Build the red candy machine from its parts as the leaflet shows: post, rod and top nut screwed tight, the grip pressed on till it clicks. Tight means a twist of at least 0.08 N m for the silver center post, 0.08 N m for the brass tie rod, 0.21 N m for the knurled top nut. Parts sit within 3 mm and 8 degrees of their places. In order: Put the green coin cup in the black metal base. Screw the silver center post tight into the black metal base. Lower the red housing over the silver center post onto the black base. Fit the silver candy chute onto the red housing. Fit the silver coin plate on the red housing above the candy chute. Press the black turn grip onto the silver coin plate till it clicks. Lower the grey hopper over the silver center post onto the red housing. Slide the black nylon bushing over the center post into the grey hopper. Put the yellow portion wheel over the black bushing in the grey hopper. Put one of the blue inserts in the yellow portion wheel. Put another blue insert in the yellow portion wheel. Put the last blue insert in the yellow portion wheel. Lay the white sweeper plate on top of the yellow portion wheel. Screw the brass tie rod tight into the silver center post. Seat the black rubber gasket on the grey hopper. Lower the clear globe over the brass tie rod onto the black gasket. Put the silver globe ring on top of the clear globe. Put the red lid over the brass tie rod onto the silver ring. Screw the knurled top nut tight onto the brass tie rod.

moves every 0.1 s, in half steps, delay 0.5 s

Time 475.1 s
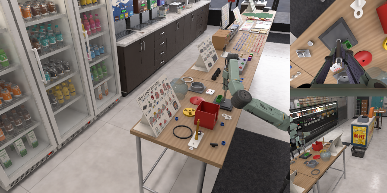C532 R650713608500600501402500479013e640686524

hold
R500500500
hold
R501500502500492500500
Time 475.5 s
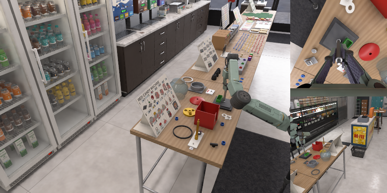C532 R650713608500600501400500491014e640686525

R500500500500456500500e504482494
R500500500500418500500
R500498500500398500500
R500500500502394499500
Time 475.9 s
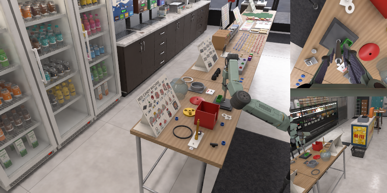C532 R650713608500600501400500491025e640686525

R500500500502394499500
R500500500502394499500
R500500500502394499500
R500500500500394500500
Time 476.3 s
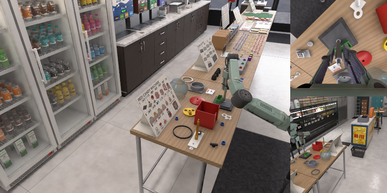C532 R650713608499600500422500437025e641682523

R500500500499394498500
R500498500502392499500e503494497
R497500499502392499500
R500500500502396499500e497506497
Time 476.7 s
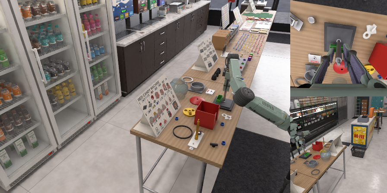C532 R650713608499600501487501401025e642678521

R500500500502394499500
R502500499502394499500e500498500
R500500500500394500500e499504503
R500500500502396499500
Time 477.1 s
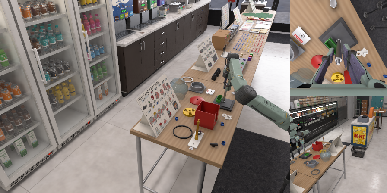C532 R650713608499600500560501420025e644675521

R500500500502394499500e498504501
R499498498502396499500
R501502502501396497500e499504503
R500500500499392498500e499504503
